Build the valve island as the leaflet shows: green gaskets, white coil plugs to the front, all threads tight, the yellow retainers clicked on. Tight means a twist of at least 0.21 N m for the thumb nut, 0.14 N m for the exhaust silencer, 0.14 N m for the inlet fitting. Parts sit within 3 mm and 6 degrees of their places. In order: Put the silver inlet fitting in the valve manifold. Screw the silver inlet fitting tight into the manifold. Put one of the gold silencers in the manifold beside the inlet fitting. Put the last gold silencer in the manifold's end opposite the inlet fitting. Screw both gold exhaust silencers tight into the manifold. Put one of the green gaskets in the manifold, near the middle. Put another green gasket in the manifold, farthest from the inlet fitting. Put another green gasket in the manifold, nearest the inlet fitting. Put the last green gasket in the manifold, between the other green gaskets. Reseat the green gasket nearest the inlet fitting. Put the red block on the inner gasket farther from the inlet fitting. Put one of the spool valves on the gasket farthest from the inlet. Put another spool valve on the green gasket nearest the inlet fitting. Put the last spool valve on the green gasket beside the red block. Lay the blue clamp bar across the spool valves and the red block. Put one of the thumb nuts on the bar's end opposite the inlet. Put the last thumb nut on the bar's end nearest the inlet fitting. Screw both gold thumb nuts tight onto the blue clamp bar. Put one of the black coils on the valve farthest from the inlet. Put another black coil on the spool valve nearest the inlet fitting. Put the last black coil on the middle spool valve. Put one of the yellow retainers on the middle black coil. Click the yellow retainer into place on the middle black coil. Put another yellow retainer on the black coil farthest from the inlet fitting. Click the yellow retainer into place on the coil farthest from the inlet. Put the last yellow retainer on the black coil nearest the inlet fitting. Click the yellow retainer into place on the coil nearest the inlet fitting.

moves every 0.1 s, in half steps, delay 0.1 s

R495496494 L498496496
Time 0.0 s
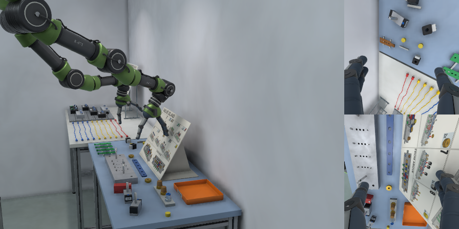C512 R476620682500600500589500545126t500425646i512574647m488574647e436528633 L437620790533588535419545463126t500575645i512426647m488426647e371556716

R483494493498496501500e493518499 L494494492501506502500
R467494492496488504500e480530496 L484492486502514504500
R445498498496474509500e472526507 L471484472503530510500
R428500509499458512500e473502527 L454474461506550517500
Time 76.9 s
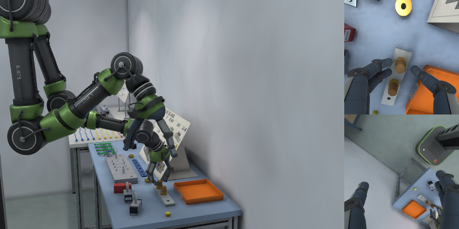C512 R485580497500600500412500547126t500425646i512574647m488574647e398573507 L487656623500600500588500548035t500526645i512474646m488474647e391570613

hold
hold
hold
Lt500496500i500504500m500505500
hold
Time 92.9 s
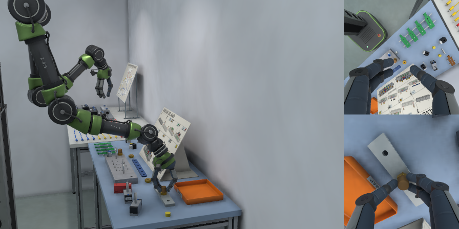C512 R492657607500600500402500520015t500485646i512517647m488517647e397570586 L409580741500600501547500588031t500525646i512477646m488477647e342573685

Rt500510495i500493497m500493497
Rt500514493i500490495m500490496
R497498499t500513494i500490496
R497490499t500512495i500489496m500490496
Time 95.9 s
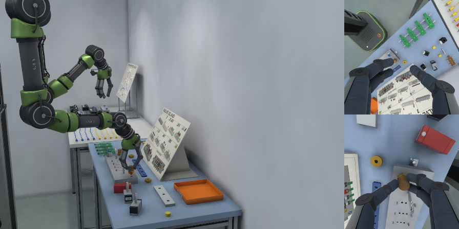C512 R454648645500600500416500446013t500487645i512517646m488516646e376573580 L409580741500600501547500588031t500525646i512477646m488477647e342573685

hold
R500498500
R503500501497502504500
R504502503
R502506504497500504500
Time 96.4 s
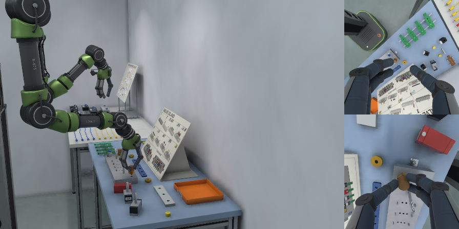C512 R455648646498600499415498447013t500486645i512516646m488516646e377573581 L409580741500600501547500588031t500525646i512477646m488477647e342573685

R500508500
R497508499
R499506498
R497506499
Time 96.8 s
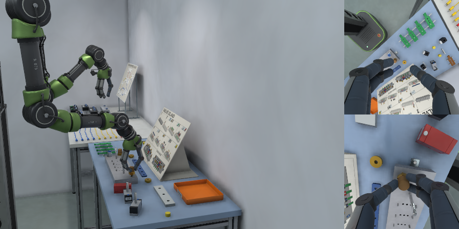C512 R455650646498600498416497446013t500486645i512516646m488516646e378573582 L409580741500600501547500588031t500525646i512477646m488477647e342573685

R499506498
R499508498
R499506498
R499506498
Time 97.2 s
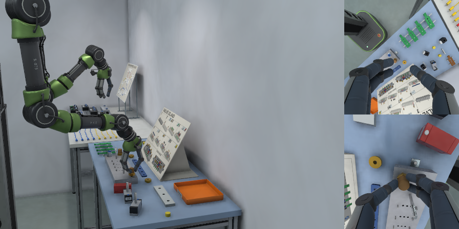C512 R455651646497600498416497446013t500486645i512516646m488516646e378573582 L409580741500600501547500588031t500525646i512477646m488477647e342573685

R499504498
hold
hold
R498500496500536500500
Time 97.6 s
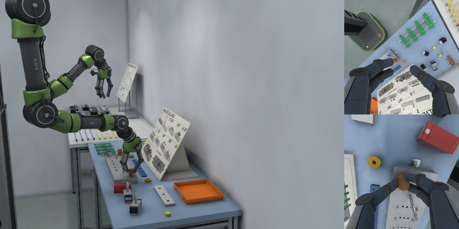C512 R454652646498600499416497446013t500486645i512516646m488516646e378573582 L409580741500600500547500588031t500525646i512477646m488477647e342573685

R500500496500572500500
R500500496500604500500 L499498498
R500500496500620500500
R500500496500630500500
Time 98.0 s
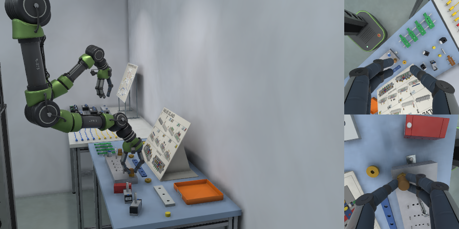C512 R455652646496600500400496495013t500486645i512516646m488516646e381572585 L409580741500600501547500588031t500525646i512477646m488477647e342573685

R498500496500636500500
R498500496500638500500
R496500497500638500500
R496500497500638500500
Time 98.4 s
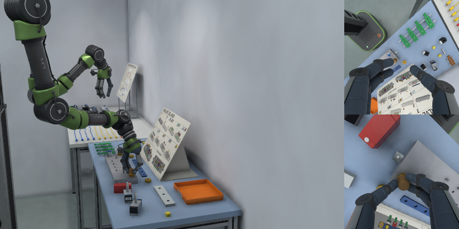C512 R454652645498600503428496570013t500486645i512516646m488516646e388571593 L409580741500600501547500588031t500525646i512477646m488477647e342573685

R497500499500638500500
R497500499501638502500
R496500502501638502500
R498500501501616502500
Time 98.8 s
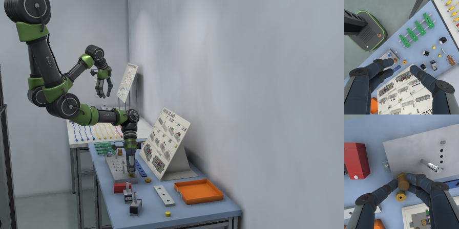C512 R454652645502600504503496600012t500486645i512516646m488516646e396568601 L409580741500600501547500588031t500525646i512477646m488477647e342573685

R498500501501574502500
R501500502
hold
hold
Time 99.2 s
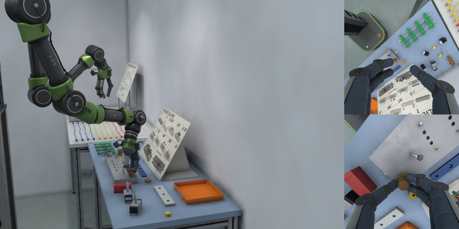C512 R453652645502600503535497594012t500486645i512516646m488515646e400566603 L409580742500600500547500588031t500525646i512477646m488477647e342573685

hold
L502504495502492499500
L506512490504482496500
L513528482504466491500
L521542474507450487500
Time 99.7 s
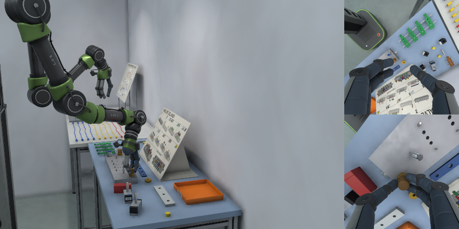C512 R453652645502600503535497594012t500486645i512516646m488515646e400566603 L410582741501600502541498591031t500525646i512477646m488477647e341573684

L530562465506430481500
L536576460505414478500
L539590458500404473500
L543598456496400470500
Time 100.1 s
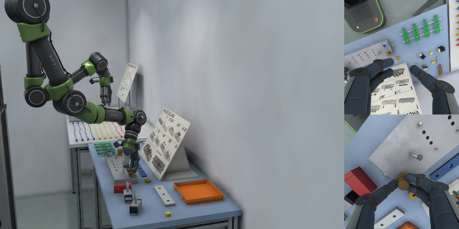C512 R453652645502600503535497594012t500486645i512516646m488515646e400566603 L415593735510599507499493600031t500525646i512477646m488477647e337573683

L543604456492400470500
L543606456489400470500
L541606457484404472500
L539604461481412476500
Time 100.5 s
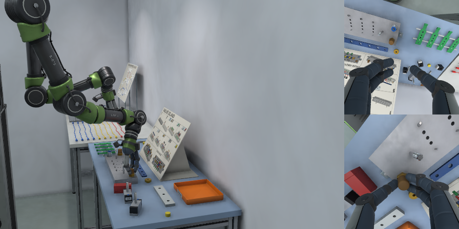C512 R453652645502600503535497594012t500486645i512516646m488515646e400566603 L423611728522597512442503581031t500525646i512477646m488477647e340573684

L533604468479426484500
L526604476479442495500
L517598485482462509500
L509588491485480519500
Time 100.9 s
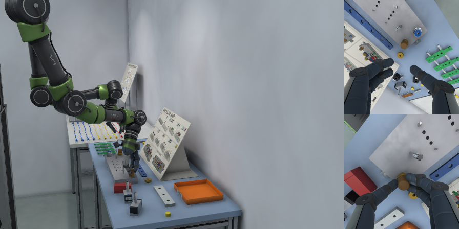C512 R453652645502600503535497594012t500486645i512516646m488515646e400566603 L429630722525596511414516549031t500525646i512477646m488477647e348573686

L504574496487492522500
L504560498487498524500
L502542499488500526500
L502526499488500526500
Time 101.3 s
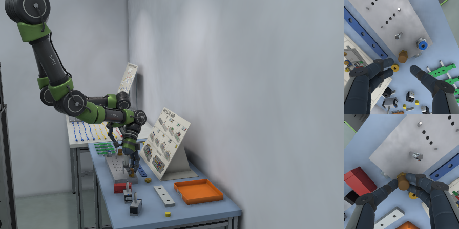C512 R453652645502600503535497594012t500486645i512516646m488515646e400566603 L430643722511599505410508542031t500525646i512477646m488477647e359571689

L500512500492500520500
L500504500
hold
hold
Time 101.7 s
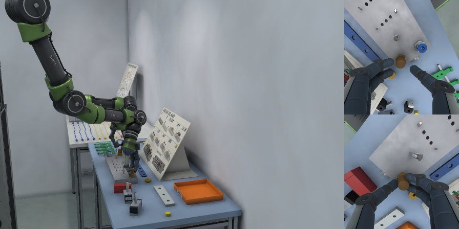C512 R453652645502600503535497594012t500486645i512516646m488515646e400566603 L430646722500600500409500542031t500525646i512477646m488477647e365570691

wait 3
L501498497
hold
hold
L500504496
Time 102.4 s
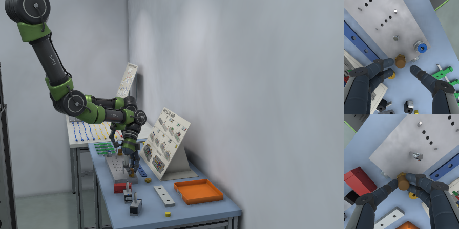C512 R453652645502600503535497594012t500486645i512516646m488515646e400566603 L430646722500600500409500542031t500525646i512477646m488477647e365570691

L498512496
L497520495
L497524495499500498500
L498524496
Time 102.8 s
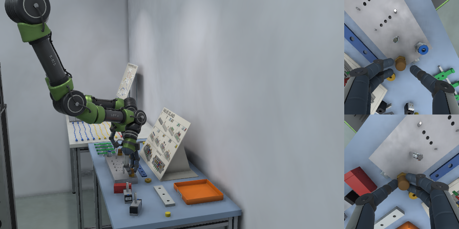C512 R453652645502600503535497594012t500486645i512516646m488515646e400566603 L430649721500600500409500542031t500525646i512477646m488477647e365570691

L499520498
hold
hold
hold
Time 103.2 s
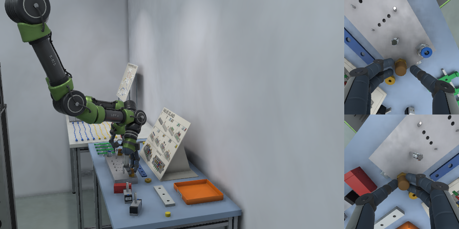C512 R453652645502600503535497594012t500486645i512516646m488515646e400566603 L430651721501600500409501542031t500525646i512477646m488477647e366570691

R503498501499498503500t500508497i500492497m500493498 Lt500495500i500504500m500505500
R501496502495498503500t500503499i500497499m500498499 Lt500494500i500510500m500506500
R502496504495496503500t500499500i500501500m500501500 L499500498500502500500t500494500i500506500
R501496502498490501500t500498500i500502500m500502500 Lt500494500i500505500m500506500
R503496501501452502500t500497500i500503500m500503500 L499498498500504500500t500496499i500502499m500503499
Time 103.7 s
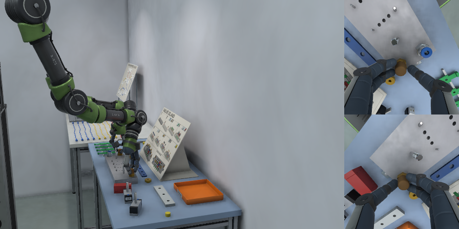C512 R454652645501600499533500594015t500485646i512517646m488517646e401565605 L430652721501600500410501543019t500519646i512483647m488482647e366570691

R503498501503410501500t500496500i500504500m500504500 L498498496500510500500t500488495i500509497m500509497
R500498500500376500500t500493500i500506500m500504500 L499498498500548500500t500484493i500512496m500512495
R499500498500366500500i500503500 L500498500500592500500t500484493i500511496
R499498498499364498500i500501500 L502498499502626499500t500484493i500510496m500512495
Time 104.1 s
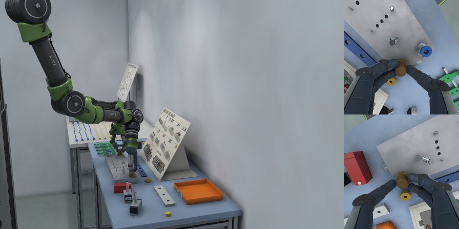C512 R454651645500600500481500598025t500479646i512522646m488520646e394568601 L430652721500600499417501556013t500516645i512487645m488485646e363570690

R500500500501364497500t500499500m500501500 L502496499502640499500
R500500500501362497500 L504496498502644499500t500484493i500510496
R500500500502362499500 L504498498502646499500
R500498500502362499500 L504498498501646497500
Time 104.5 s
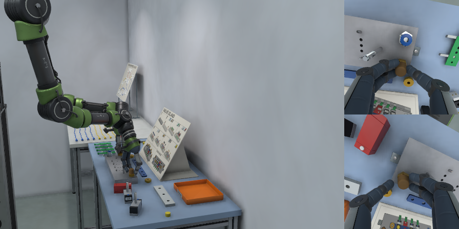C512 R455651645500600500415500553028t500477646i512522646m488522646e385572590 L430652721499600499485501599012t500516645i512487645m488486646e350573686

R498498501502366499500 L504496496501642497500
R498500501503378496500 L504496496501630497500
R499500503504390498500 L504498494500616496500
R501498502504408498500 L502496495500598496500
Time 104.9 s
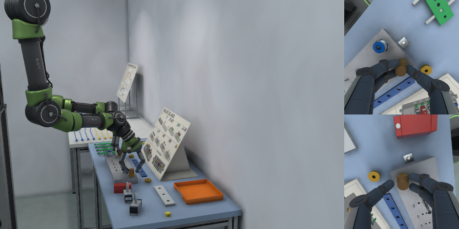C512 R454652646499600499402499478028t500477646i512522646m488522646e378573583 L430652721498600499563502578012t500516645i512487645m488486646e340573684

R503498501504440498500 L503496496500564496500
R501498497
hold
Lt500483492i500512495m500513495
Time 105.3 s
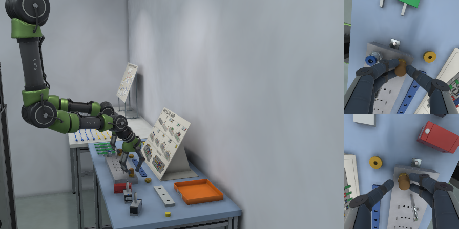C512 R455651646500600500415500447028t500477646i512522646m488522646e377573581 L430652721499600500587500550012t500515645i512487645m488486646e338573683

hold
Rt500505500i500496500m500496500 Lt500488495i500508497m500509497
L503496496499498498500t500497499i500502499m500503499
Rt500505500i500496500 L505496497499488498500t500501500i500499500m500499500
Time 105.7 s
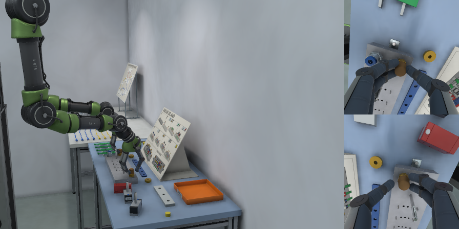C512 R455651646500600500415500447023t500480646i512520646m488520646e377573581 L430652721500600500587500550013t500515645i512486646m488485646e338573683

R499500498500502500500t500505500i500496500m500496500 L504496498499458498500t500503500i500498500m500498500
Rt500504500i500496500m500501500 L504498498500428500500t500504500i500497500m500497500
R500500500500502500500t500503500i500496500 L501498497500400500500t500505500i500496500m500496500
R500498500500502500500t500503498i500498499m500498499 L500498500500384500500i500495500m500496500
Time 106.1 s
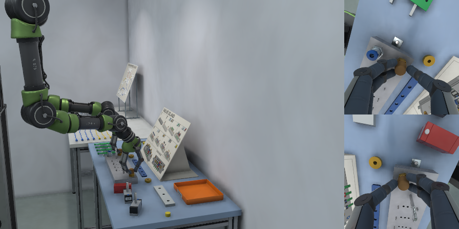C512 R455651646500600500415500447017t500484646i512517647m488519646e377573581 L431652721499600499565501576020t500520645i512482646m488482646e340573684

R499498498500522500500t500509496i500494498m500491498 L499498503502382499500t500503500i500495500
R498498496500554500500t500512494i500491496m500488496 L498498501502388499500t500502501i500497501m500497501
R499498498500584500500t500513494i500489496m500488496 L497498499502394499500
R499498498500610500500 L497498499500390500500m500499500
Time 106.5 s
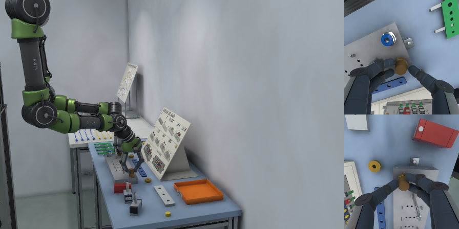C512 R455652645499600500404499471013t500487644i512515646m488518646e378573582 L431652721501600500503500600027t500523645i512479646m488478647e348573686

R499498498499626498500t500514494i500489496m500487496 L497498499498382501500
R499498498499636498500t500516492i500488495m500485495 L497498499499376503500
R499498498499638498500t500518491i500486494m500484494 L497498499499372503500
R499498498500638500500 L496498497499372503500
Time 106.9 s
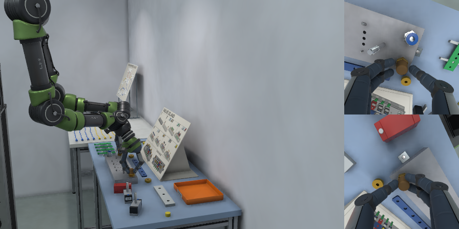C512 R454652645500600501411499546012t500487644i512515646m488517646e384572590 L431652721501600500436501577028t500523646i512478647m488478646e360571689

R498498501500638500500 L496498497499378503500
R498498501500638500500 L496498497499416503500
R499498503498638501500 L497498499499456503500
R501498502498638501500
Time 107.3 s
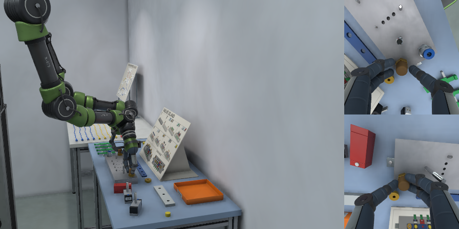C512 R454652645501600501474499596011t500487644i512515645m488517646e394569600 L430652721500600501405500531028t500523646i512478647m488478646e368569692

R501498502499630503500
R503496501500592500500
R503496501501548502500
R504496500500516500500
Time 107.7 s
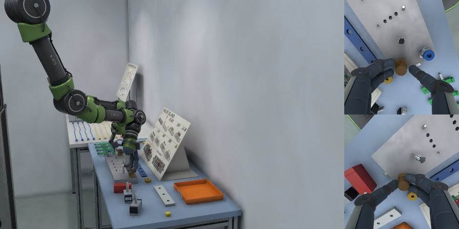C512 R453652645501600500533500595012t500487644i512515645m488516646e401566605 L430652721500600500405500530028t500523646i512478647m488478646e368569692

hold
hold
Rt500514494i500489496m500488495 Lt500495500i500505500m500504500
R504496500503490501500t500505498i500496499m500496499 L497500499499502498500m500505500
R504498500503450501500t500499500i500501500m500501500 Lt500495500i500506500
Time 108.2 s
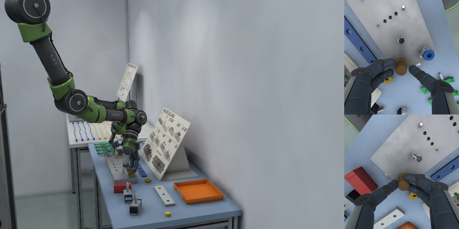C512 R453652645501600499534500594012t500487644i512515645m488517646e401566605 L430651721500600500405500530024t500521646i512480647m488479646e368569692

R504498500502408499500t500498500i500502500m500502500 L497500499500502500500t500495500i500505500m500505500
R504498500500376500500t500498500i500504500m500504500 L499498498500502500500t500498500i500501500m500502500
R502498499500366500500t500497500i500503500m500504500 L499498498500510500500t500491497i500506498m500506498
R499498498499364498500m500502500 L499498498500542500500t500486493i500511495m500509496
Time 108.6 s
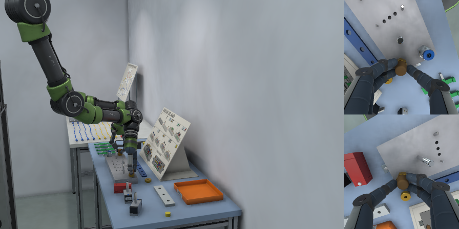C512 R454652645500600501481499598019t500483644i512519646m488519646e394568601 L430652721500600500405500532016t500517646i512484647m488484647e367569692

R499500498499364498500 L500498500502580499500
R497500499499362498500 L502498499502610499500t500488494
R497500499499362498500t500499500 L502496499502624499500t500488495
R497498499501362497500 L502496499502628499500t500486494i500511496m500508497
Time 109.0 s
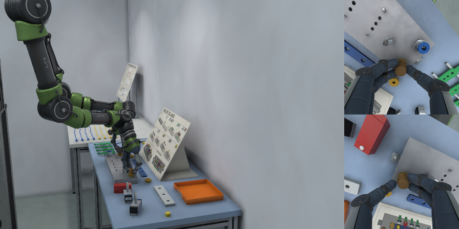C512 R455652645499600500415499553022t500481644i512520646m488520646e385572590 L430652721500600499430501571013t500516644i512485646m488486645e360571689

R498498501502366499500t500498500i500501500m500501500 L503496501502626499500t500483493i500512495m500510496
R498500501502376499500t500497501i500502501 L502496499502616499500t500481491i500514494m500512495
R498500501502388499500t500497501m500502501 L504496498502606499500t500480491i500515494m500513495
R500500500504408498500 L504496498501602497500t500480490i500516493m500514494
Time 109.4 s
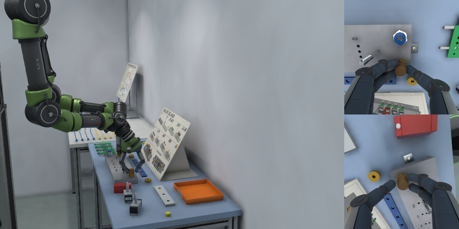C512 R454652646499600499403499477025t500479645i512521646m488521646e378573582 L430652722499600499496501600012t500515644i512486646m488486645e349573686

R502498499504442498500i500501500 L504496498501610497500m500514495
Rt500499500 L503496496501614497500t500480491m500513495
L503496496501612497500
L503496496501604497500
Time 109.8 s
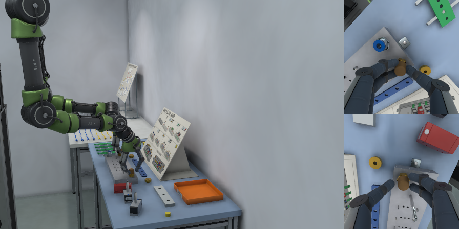C512 R455651646500600500416500446028t500477645i512522647m488522647e377573581 L431652721499600499558501581012t500515644i512485646m488486645e340573684

L504496498501576497500
L502496499501542497500
Lt500482492i500516494
hold
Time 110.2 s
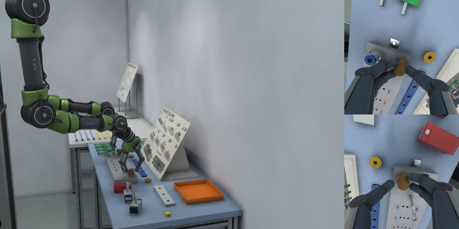C512 R454651646500600500416500446028t500477645i512522647m488522647e377573581 L431652721500600500586500550012t500514644i512485646m488485646e338573683

hold
L499498498500500500500t500484493m500513495
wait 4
R498500501t500505500i500495500m500494500 L499498498500496500500t500492497i500508498m500507498
R496500502500502500500 L501496497499490498500t500501500i500501500m500501500
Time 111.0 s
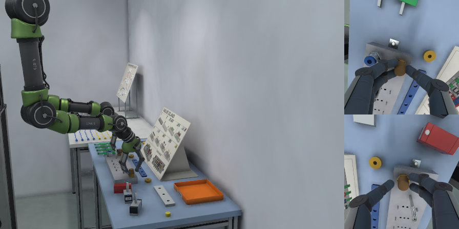C512 R455651646500600500416500447028t500477645i512522647m488522647e377573581 L431652721500600500587500549012t500514644i512485646m488485646e338573683

Ri500495500m500494500 L499496498499462498500t500502500i500499500m500499500
Rt500505500i500495500m500495500 L499498498500432500500t500503500i500498500m500498500
R499498498500502500500t500503499i500497499m500497499 L497500499500406500500t500503499i500497499m500497499
R499498498500504500500t500511495i500491496m500491496 L497500499500394500500t500505500i500496499m500495499
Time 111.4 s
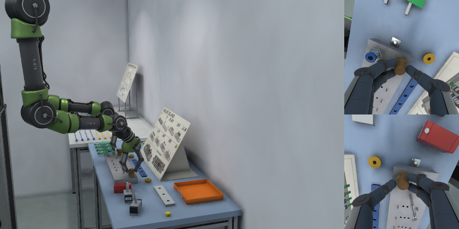C512 R454652646500600500415500447017t500483645i512517647m488516647e377573581 L431652721500600500572500569017t500517645i512482647m488483646e339573684

R499500498500526500500t500514494i500488495m500488495 L498498501500392500500t500505501i500495500m500496501
R499498498500558500500t500514494i500488495m500488495 L496498502501400502500i500497500m500497501
R499498498500586500500t500517492i500486494m500485494 L496498502501414502500m500498501
R498498496500610500500i500486494 L496500500501444502500t500501500
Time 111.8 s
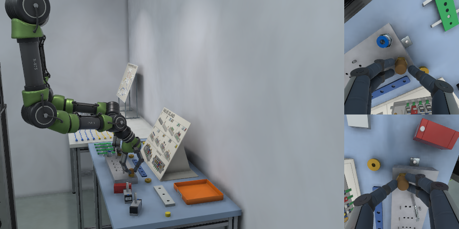C512 R454652646499600500406499466013t500485644i512515646m488515646e378573582 L431652721501600499518501598027t500522645i512478646m488479646e347573686

R498498496500626500500t500518491i500485494m500484493 L497498499501472502500t500501500
R498498496499636498500t500519491i500485494 L497498499
R498498496499638498500m500483493 Li500499501
R498498496499638498500
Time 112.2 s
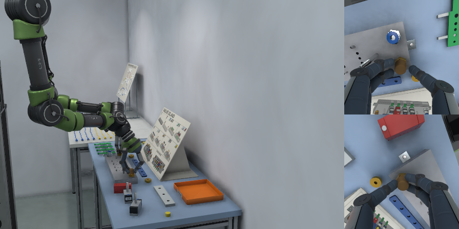C512 R454652645500600501408499538012t500486644i512515645m488514646e385572590 L431652722500600500500500600027t500523645i512478646m488478646e349573686

R496498497500638500500
R497498499498638501500
R497498499499638503500
R497498499499638503500
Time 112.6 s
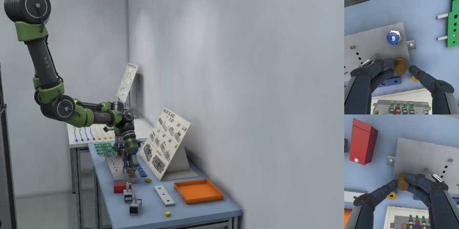C512 R454652645501600501466500594012t500486644i512515645m488514646e394568601 L431652722500600500500500600028t500523645i512478647m488478646e349573686

R497496499499628503500
R497496499499588503500
hold
R499498498501514502500
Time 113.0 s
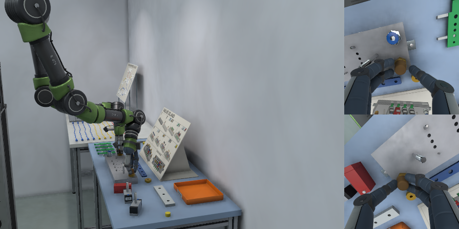C512 R453652645501600500532500595012t500486644i512515645m488514646e401565605 L431652722500600500500500600028t500523645i512478647m488478646e349573686

hold
hold
R499496498501498502500t500513494i500489496m500488495 Lt500495500i500506500m500505500
R499496498501488502500t500504499i500497499m500496499 L496500497500502500500t500488500i500512500m500511500
